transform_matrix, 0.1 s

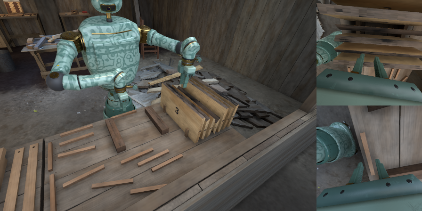R 402 -89 74, 1 0 -100, 100 -4 1, 37. L 571 229 236, -1 -5 -100, 98 -20 0, 29. Base. Camera 1138 -314 671, -66 44 -61, 53 85 3
right matrix: 0.041 0.999 0.006 0.402 0.999 -0.041 0.001 -0.089 0.001 0.006 -1.000 0.074; gripper: 0.037
left matrix: 0.201 0.980 -0.009 0.571 0.979 -0.201 -0.045 0.229 -0.046 0.001 -0.999 0.236; gripper: 0.029
base: 0.000 0.000 0.000

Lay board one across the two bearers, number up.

right matrix: 0.041 0.999 0.005 0.403 0.999 -0.041 0.002 -0.089 0.002 0.005 -1.000 0.074
left matrix: 0.526 0.850 -0.007 0.587 0.850 -0.526 -0.034 0.235 -0.032 0.012 -0.999 0.230
